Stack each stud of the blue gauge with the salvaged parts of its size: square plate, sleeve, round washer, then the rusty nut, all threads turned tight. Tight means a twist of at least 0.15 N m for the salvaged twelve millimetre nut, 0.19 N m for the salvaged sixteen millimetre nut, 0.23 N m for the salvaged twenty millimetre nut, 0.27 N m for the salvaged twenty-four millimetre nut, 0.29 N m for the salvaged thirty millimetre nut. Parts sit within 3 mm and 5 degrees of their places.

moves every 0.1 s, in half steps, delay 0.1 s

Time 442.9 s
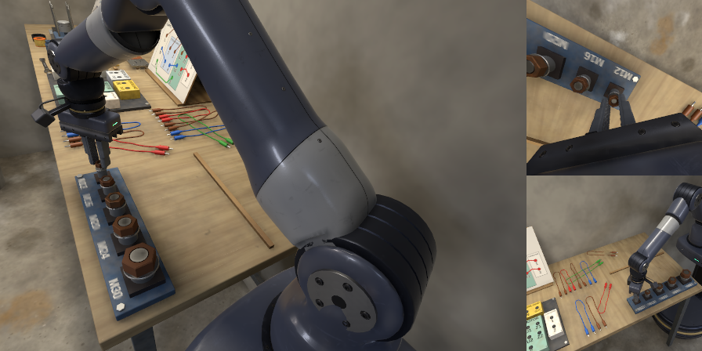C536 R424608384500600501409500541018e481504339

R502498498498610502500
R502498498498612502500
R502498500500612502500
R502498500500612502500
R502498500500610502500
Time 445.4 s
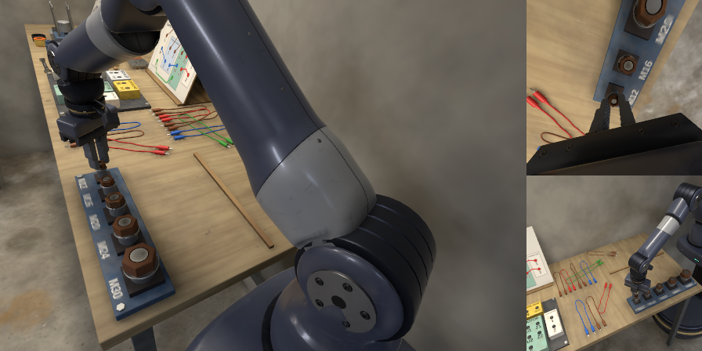C536 R424608384500600500467500405018e481504340

hold
R502498500500500500500
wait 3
R504498501500498500510
R504498501500500500509
R502498498500500500500
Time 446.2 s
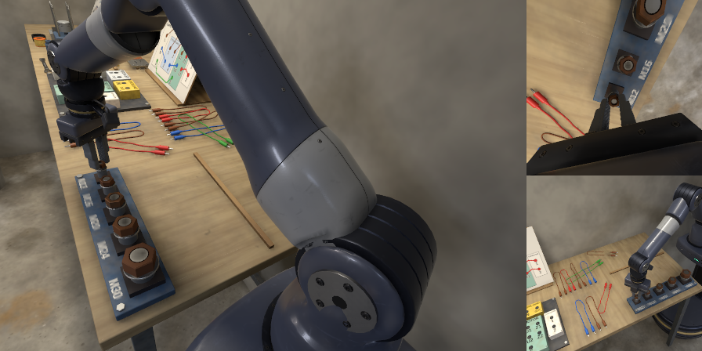C536 R424608384500600500467500406027e481504340

hold
R502498498500484500500
R504498499500444500500
R504500499500412500500
R504498499500398500500
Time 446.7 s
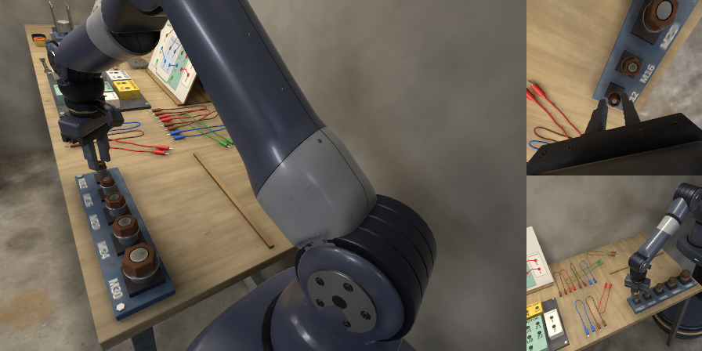C536 R424608384500600500495500400027e481504340

R502498500502392498500
R502498500502390500500
R502498498500388500500
R502498498500390498500
R502498498502390500500
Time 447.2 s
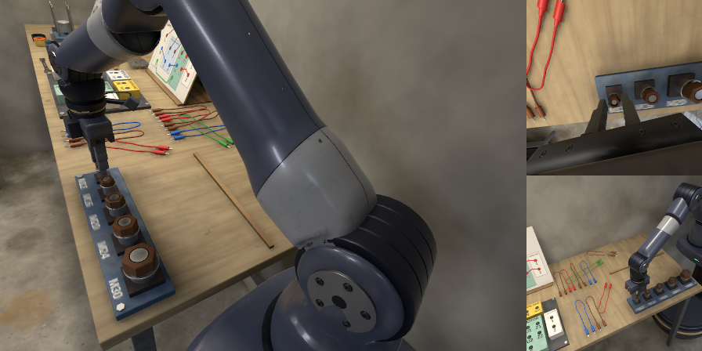C536 R425608384500600500583500444027e481504340

R502498498500390500500
R502498500500390498500
R502500500502388498500
R502498498500388500500
R502498498500390500500
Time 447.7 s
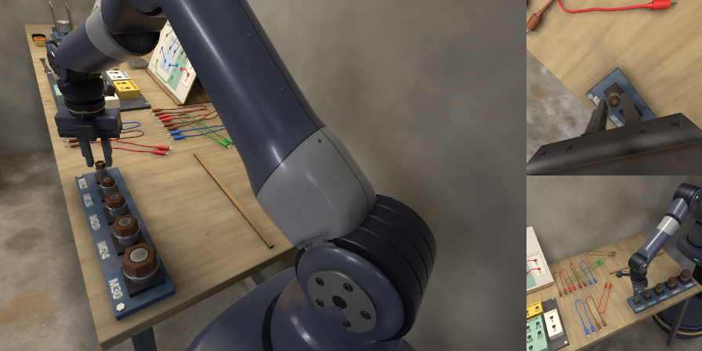C536 R424608384500600500590499543027e481504340

R502498500500388500500
R502498500502388500500
R502498500502388500500
R504498499502390498500
R502498498500390498500
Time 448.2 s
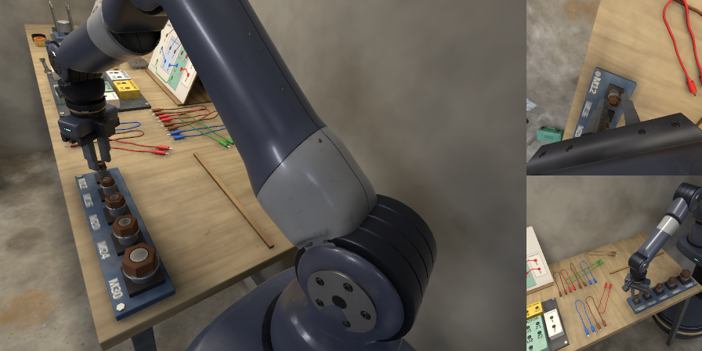C536 R424608384500600500508500600027e481504340

R502498498500390500500
R502498500500392500500
R502498500502390500500
R502498498502388500500
R502498498502390498500
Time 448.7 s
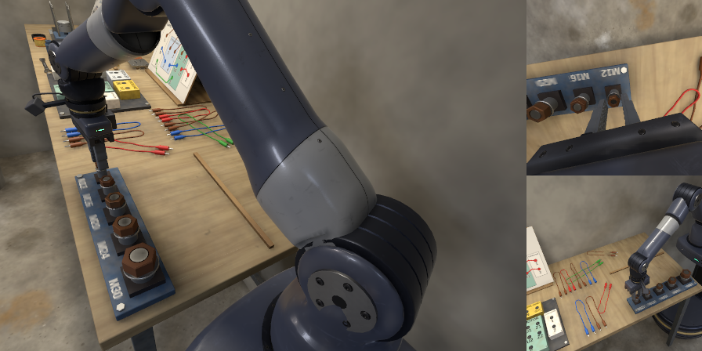C536 R424608384500600500418500557027e481504340

R502498500502396498500
R502498500500412500500
R504498499500434500500
R504498499500468500500
R502498498
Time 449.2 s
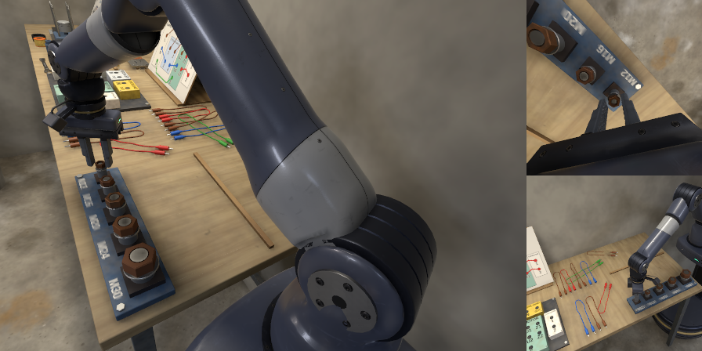C536 R425608384500600500402500482027e481504340

hold
R502498500500500500473
hold
hold
hold
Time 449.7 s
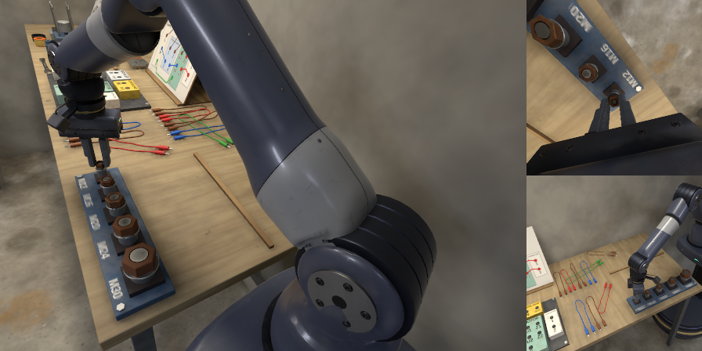C536 R424608384500600500402500480018e481504340

R502498498500516500500
R502498498500554500500
R502498498500588502500
R502498498500604502500
R502498498500608502500
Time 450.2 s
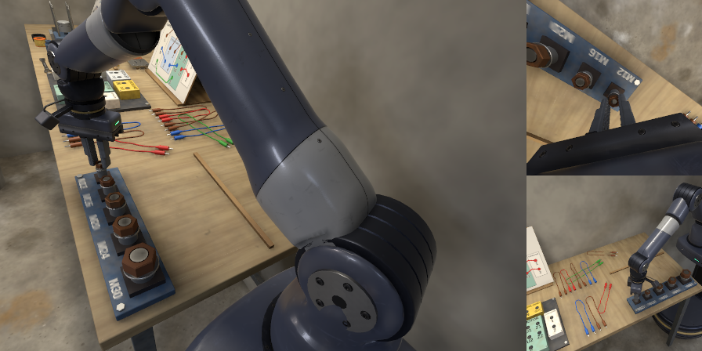C536 R424608384500600500404500527018e481504340

R502498498500610502500
R502498498498610502500
R502498498498612502500
R502498500500610502500
R502498500500612502500
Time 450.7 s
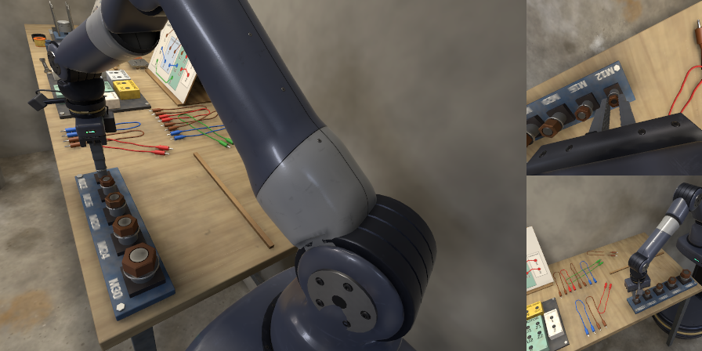C536 R425608384501600500474500597018e481504340

R502498500500612502500
R502498500500610502500
R502498500500610502500
R502498500500610502500
R502498500500610502500
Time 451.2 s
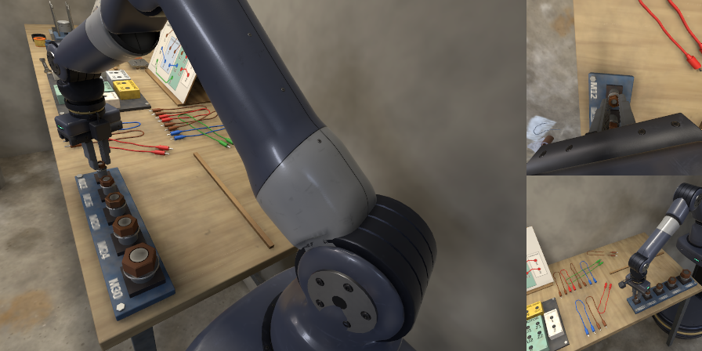C536 R425608384501600500571499570018e481504340

R502498500500610502500
R502498500500612502500
R502498500500610502500
R502498500500610502500
R502498500500612502500
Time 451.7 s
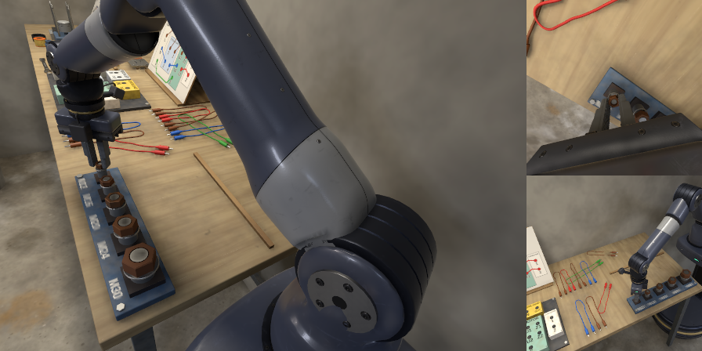C536 R424608384501600500597499474018e480504340

R504498501500612502500
R504498501502610502500
R504498501502610502500
R504498501500610502500
R504498501500606502500
